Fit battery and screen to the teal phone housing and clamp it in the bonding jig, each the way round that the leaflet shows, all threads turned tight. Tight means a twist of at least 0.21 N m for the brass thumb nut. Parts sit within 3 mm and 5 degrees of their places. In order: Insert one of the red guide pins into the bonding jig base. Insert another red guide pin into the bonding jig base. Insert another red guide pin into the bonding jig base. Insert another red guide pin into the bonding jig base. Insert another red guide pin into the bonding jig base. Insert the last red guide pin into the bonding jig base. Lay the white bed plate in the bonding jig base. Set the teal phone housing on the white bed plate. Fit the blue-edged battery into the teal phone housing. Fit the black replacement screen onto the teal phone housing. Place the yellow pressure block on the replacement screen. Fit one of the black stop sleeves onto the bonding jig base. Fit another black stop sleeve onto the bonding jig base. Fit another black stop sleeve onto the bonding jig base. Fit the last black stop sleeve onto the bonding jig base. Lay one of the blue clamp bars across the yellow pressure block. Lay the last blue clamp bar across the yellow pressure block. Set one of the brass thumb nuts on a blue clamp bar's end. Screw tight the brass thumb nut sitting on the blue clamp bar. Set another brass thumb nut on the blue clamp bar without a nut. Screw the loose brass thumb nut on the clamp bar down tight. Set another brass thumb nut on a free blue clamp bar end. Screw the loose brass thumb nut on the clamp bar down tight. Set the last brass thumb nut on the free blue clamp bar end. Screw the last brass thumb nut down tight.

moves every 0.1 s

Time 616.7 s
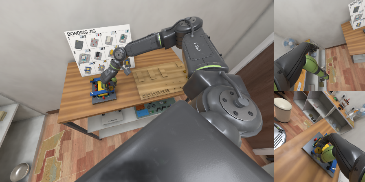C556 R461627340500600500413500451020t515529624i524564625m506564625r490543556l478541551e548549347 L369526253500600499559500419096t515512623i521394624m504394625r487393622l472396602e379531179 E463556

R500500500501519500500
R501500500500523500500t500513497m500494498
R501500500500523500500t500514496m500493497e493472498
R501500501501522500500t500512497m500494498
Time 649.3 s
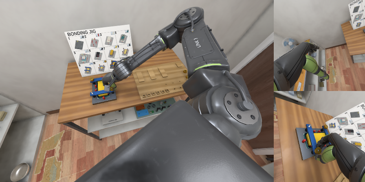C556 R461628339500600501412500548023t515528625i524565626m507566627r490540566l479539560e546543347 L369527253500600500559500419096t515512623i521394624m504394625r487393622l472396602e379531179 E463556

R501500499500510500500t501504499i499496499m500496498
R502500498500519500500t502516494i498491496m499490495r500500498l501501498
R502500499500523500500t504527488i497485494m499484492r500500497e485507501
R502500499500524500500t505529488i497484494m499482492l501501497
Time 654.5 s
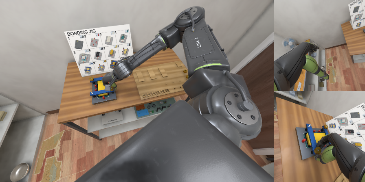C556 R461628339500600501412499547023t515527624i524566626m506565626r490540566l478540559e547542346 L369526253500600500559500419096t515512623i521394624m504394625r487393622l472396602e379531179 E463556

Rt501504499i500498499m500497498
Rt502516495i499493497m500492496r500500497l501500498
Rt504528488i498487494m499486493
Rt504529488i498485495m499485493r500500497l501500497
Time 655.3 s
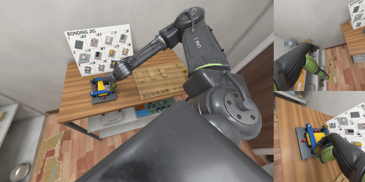C557 R461628339500600501413499549019t514530624i524564625m505563625r490540561l479540555e547543346 L369526253500600499559500419096t515512623i521394624m504394625r487393622l472396602e379531179 E463556

R501499499500514500500
R501499499500517501500t505530488r500501497l500501498
R501499499500518501500
R501499500500518500500t506522492i498489496m500488495r500501498l500501498e487503501
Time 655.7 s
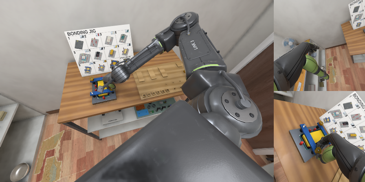C556 R461628339500600501426499567018t511530624i524563625m506564625r490541558l479540553e544546347 L369526253500600500559500419096t515512623i521394624m504394625r487393622l472396602e379531179 E463556

R502499500500517500500t508523491i498488496m500486494r500501498l500501498
R502499500500518500500t510526490i497487496m499484494
R502499500500517500500t510529488i497485495m499483492r499501499l500501499
R502499500500513500500t511529488m499482492r499502499
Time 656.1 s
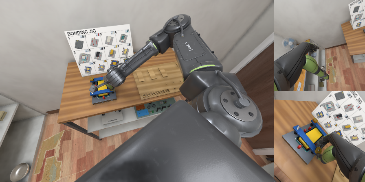C556 R461628339500600501445499583018t510531623i525562625m506565626r490542556l478542551e538548347 L369526253500600500559500419096t515512623i521394624m504394625r487393622l472396602e380531179 E463556

R502499500500500500500t512529488
Rt514529488
hold
hold
hold
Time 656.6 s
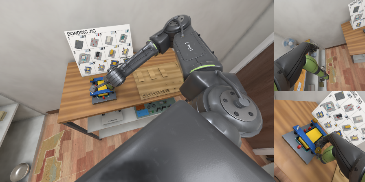C556 R461628339500600501444499583018t510531623i525562625m507565626r490543556l478542551e538548347 L369526253499600499559500419096t515512623i521394624m504394625r487393622l472396602e379531179 E463556

Rt513528489
Rt507514496i498493498m499491497
Rt500499500i500501500m500500501
Rt500498500i500502500m500502500
Rt500496500i500504500m500504500
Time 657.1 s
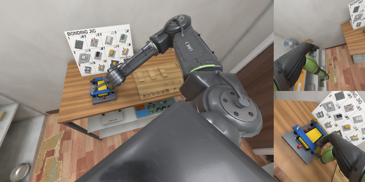C556 R461628339500600501444499583022t510528623i526564625m507567626r490543556l478542551e538548347 L369526253500600500559500419096t515512623i521394624m504394625r487393622l472396602e379531179 E463556

Rt502491500i500509500m500508499r500498502l500499502
Rt504491501i500510500m499508499r500499504l500499503
Rt504495501i498507500m499504499r500498507l501498506
Ri498502500l501499503
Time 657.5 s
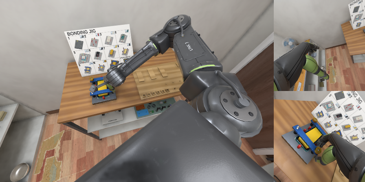C556 R461628339500600501445499583039t513520624i526574625m506574625r490541559l478541554e538548347 L369526253500600500559500419096t515512623i521394624m504394625r487393622l472396602e379531179 E463556

R502492500m500499500
R504482501t501500500m500499500r500500502l500500502
R516479506t501500500r500500502
R534485512500502500500e539488498
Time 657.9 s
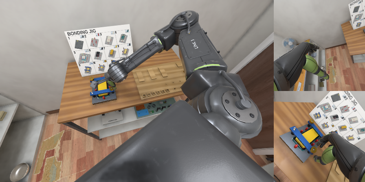C556 R466622341500600501445499583038t515521624i524573625m506573625r490541564l478540557e543545347 L369526253500600500559500419096t515512623i521394624m504394625r487393622l472396602e380531179 E463556

R547493517500503500500r500500502l500500502e549493494
R551498518500503500500e555500490
R551501518500503500500l501500501e558503486
R550502518500503500500e559512480
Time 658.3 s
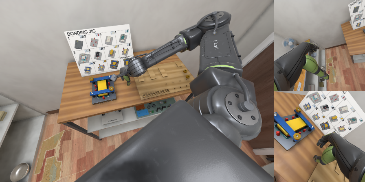C556 R486621348500600501449499586038t515521624i524573625m506573625r490541565l478540559e566544343 L369526253500600500559500419096t515512623i521394624m504394625r487393622l472396602e379531179 E463556

R551503519500503500500l501499501
R552503519500504499500
R551502518500504499500
R550503518500503500500
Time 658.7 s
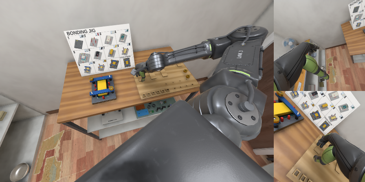C556 R506622355500600501453499588038t515521624i524573625m506573625r490541566l479539560e590549330 L369525253500600500559500419096t515512623i521394624m504394625r487393622l472396602e379531180 E463556

R550503519500503500500
R550503518500503500500
R550503518500503500500
R551503518500504499500
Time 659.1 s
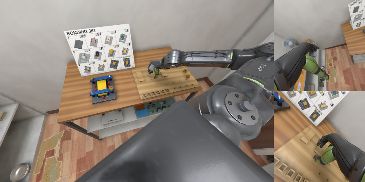C556 R527624363500600501457499590038t515521624i524573625m506573625r490541566l479539560e606554313 L369525253499600500559500419096t515512623i521394624m504394625r487393622l472396602e379531180 E463556

R551502518500504499500
R550503518500503500500
R550503519500503500500
R550503518500503500500e508502480
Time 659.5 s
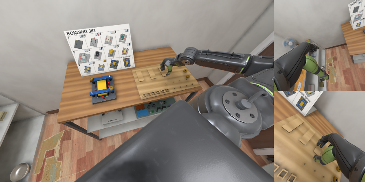C556 R552625372500600500462500593038t515521624i524573625m506573625r490541566l479539560e613555300 L369525253499600500559500419096t515512623i521394624m504394625r487393622l472396602e379531180 E463556

R549502518500503500500e507503482
R549502518500503500500e505500487
R550504518500503499500e503499492
R549504518500503499500e501501497
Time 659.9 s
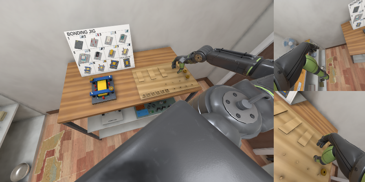C556 R573628380500600500467500594038t515521624i524573625m506573625r490541566l479539560e615556294 L369526253499600500559500419096t515512623i521394624m504394625r487393622l472396602e379531180 E463556

R547504518500503500500
R545505517500503500500
R539507514500503499500
R531508512
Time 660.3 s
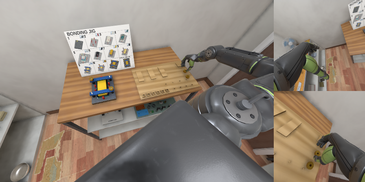C556 R592631387500600499471501596038t515521624i524573625m506573625r490541566l479539560e614556295 L369526253499600500559500419096t515512623i521394624m504394625r487393622l472396602e378531180 E463556

R520510508
R509511504
R503508501
R500503499
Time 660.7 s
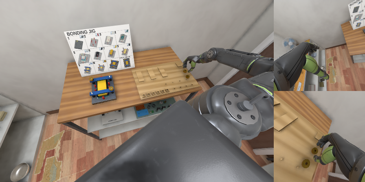C556 R596635388501600499471501596038t515521624i524573625m506573625r490541566l479539560e613557298 L369526253499600499559500419096t515512623i521394624m504394625r487393622l472396602e378531180 E463556

hold
hold
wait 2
R499499500
R498499500
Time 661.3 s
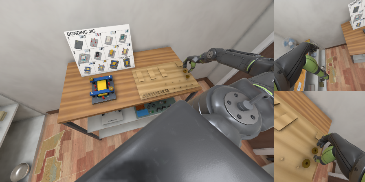C556 R596635388501600500471501596038t515521624i524573625m506573625r490541566l479539560e613557298 L369526253499600499559500419096t515512623i521394624m504394625r487393622l472396602e378531180 E463556

hold
hold
R499500499
R498504500
R497509501e498504503
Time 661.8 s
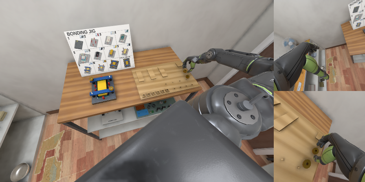C556 R595636388501600499471501596038t515521624i524573625m506573625r490541566l479539560e613557299 L369526253499600499559500419096t515512623i521394624m504394625r487393622l472396602e378531180 E463556

R498510501e498504503
R500509500
R500505500
hold
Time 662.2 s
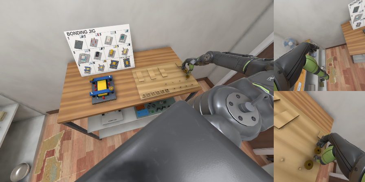C556 R595640388501600499471501596038t515521624i524573625m506573625r490541566l479539560e612558300 L369525253499600499559500419096t515512623i521394624m504394625r487393622l472396602e378531180 E463556

hold
hold
Rt500505500i500496500m500495500
hold
Rt500505500i500495500m500495500
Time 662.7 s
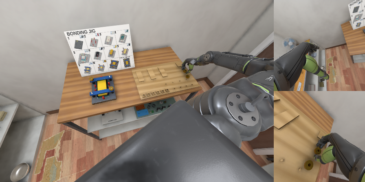C556 R595640389501600500471501596030t515525624i524570625m506569625r490541566l479539560e612558301 L369526253499600499559500419096t515512623i521394624m504394625r487393622l472396602e378531180 E463556

Rt500504500i500495500m500495500
Rt500504500m500495500
Rt500504500i500495500m500495500
Rt500499500i500495500m500499500
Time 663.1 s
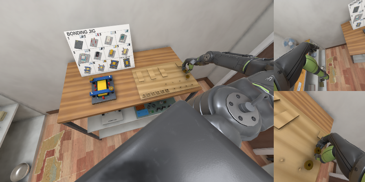C556 R595640389501600500471501596023t515527625i524565625m506565626r490541566l479539560e612558301 L369526253499600499559500419096t515512623i521394624m504394625r487393622l472396602e378531180 E463556

Rt500499500i500495500
Rt500505499i499499500m500498499
Rt501512497i499499499m500495498r500500498l500500498
Rr500500497l501500497
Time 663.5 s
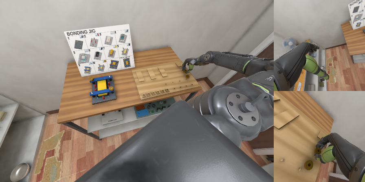C556 R595640389501600500471501596021t515528624i524564625m506565625r490541565l479539559e612558301 L369526253499600499559500419096t515512623i521394624m504394625r487393622l472396602e378531180 E463556

Ri499497498m500495498
R499493499t501510498i499495499m500494498r500500497l501501497
R498483499r500500497
R489478497500498500500l500500498
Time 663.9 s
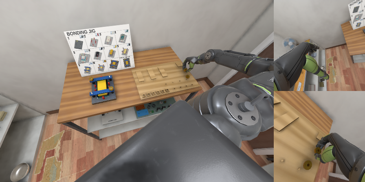C556 R594636388501600500471501596021t515528624i523564625m506565625r490541561l479540555e613557299 L369525253499600499559500419096t515512623i521394624m504394625r487393622l472396602e378531180 E463556

R473478495500494500500r500500497l500500498
R458482493500490500500t501512497m499493498l500500498
R449487491500488500500t501514496i499494498m499493497r500501497l500501498
R447490491500487500500m500492497l500501498
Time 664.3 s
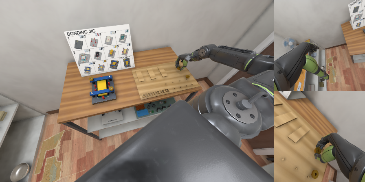C556 R576630386501600500457500590020t515529624i523564625m506564625r490541558l479540553e613556299 L369526253499600499559500419096t515512623i521394624m504394625r487393622l472396602e378531180 E463556

R446492491500486500500t501514496r500501498
R446493491500485500500r500501498
R447493490500486501500l500501499
R447493490500486501500
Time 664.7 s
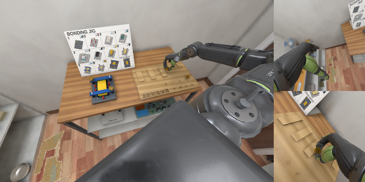C556 R556627383501600500441500580020t515529624i523564625m507564625r490542556l478541552e610554305 L369526253499600499559500419096t515512623i521394624m504394625r487393622l472396602e379531180 E463556

R447493491500486500500
R446493491500486500500
R447493491500486500500
R447493491500486500500
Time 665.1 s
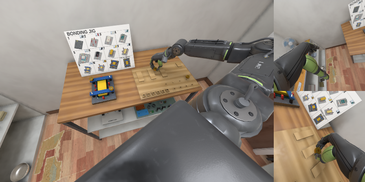C556 R533625379501600500425501566020t515529624i523564625m507564625r490542556l478542551e603552316 L369526253499600499559500419096t515512623i521394624m504394625r487393622l472396602e379531180 E463556

R447493490500486500500
R447493490500486500500e473492528 Le500500500
R447493490500486501500
R447492491500486501500
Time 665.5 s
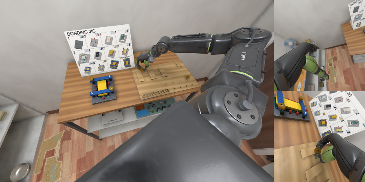C556 R507622375501600500411501546020t515529624i523564625m507564625r490542556l478542551e592550328 L369526253499600499559500419096t515512623i521394624m504394625r487393622l472396602e379531180 E463556

R448494490500486500500
R448493490500486500500
R448493490500486501500e460493522
R448493490500486501500
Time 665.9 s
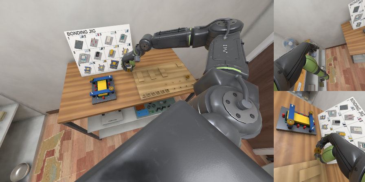C557 R484620371501600500404501527020t515529624i523564625m507564625r490542556l478542551e575547339 L369526253499600499559500419096t515512623i521394624m504394625r487393622l472396602e379531179 E463556

R447493490501486500500
R449495490500487500500
R452496491500488501500
R457499492500489501500e459504508
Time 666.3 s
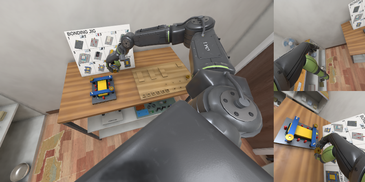C557 R462618368501600500400501507020t515529624i523564625m507564625r490542556l478542551e557548345 L369526253499600499559500419096t515512623i521394624m504394625r487393622l472396602e379531179 E463556

R465503493500492500500
R477507495501495500500
R490510497
R498509500500500501500
